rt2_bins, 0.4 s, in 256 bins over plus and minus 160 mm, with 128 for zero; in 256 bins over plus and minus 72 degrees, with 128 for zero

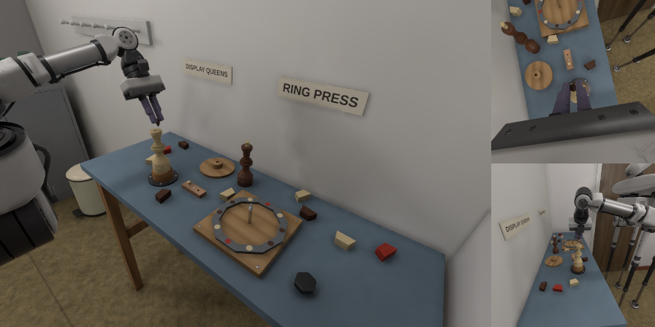R 680 175 232, -9 -46 -88, -98 19 0, 12. Base. Camera 189 -365 498, 77 36 -52, 45 -89 5

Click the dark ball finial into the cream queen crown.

0 129 152 123 128 128 128 255 128 128 128
